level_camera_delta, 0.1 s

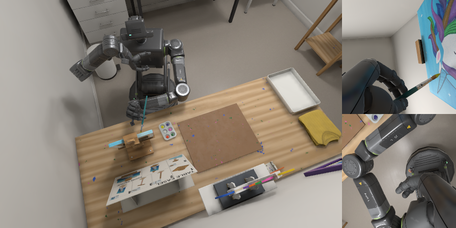R -133 788 692, 82 33 47, -22 94 -26, 72, tips 15 3 124, 24 90 126, 6 90 125, -10 41 66, -21 40 59. L -145 836 380, 75 -45 -48, 63 70 33, 4, tips 15 -38 124, 24 -57 125, 7 -57 125, -10 -43 56, -22 -42 51. Base. Camera 1145, -1 90 43, 100 1 0

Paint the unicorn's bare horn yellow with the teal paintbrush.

R500500500500500500501t500499500i500500500m500500500l500500500 L503499494500500501496t500490497i499505498m500504498r500501500l500500500 B500500500
